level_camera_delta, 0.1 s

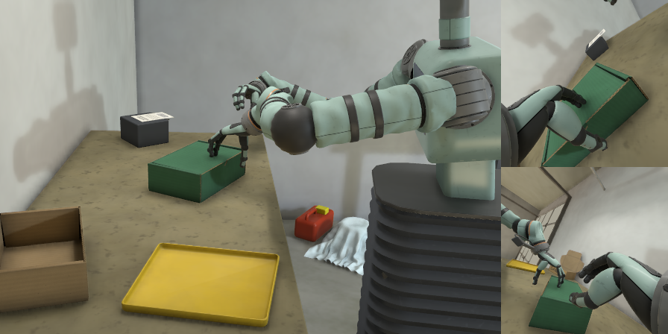R 0 385 1551, -10 60 -79, -58 -68 -45, 29, tips 13 19 104, 18 60 105, 4 60 105. L -39 461 1351, -16 98 8, 88 17 -44, 70, tips 13 1 105, 17 -81 105, 4 -84 105. Base. Camera 537, 1 34 94, 100 -4 0

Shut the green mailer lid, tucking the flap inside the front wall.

R500500500t500500499i499500501m500500500 L500499500500500500499t500501500i500501500m500503500 B500500500
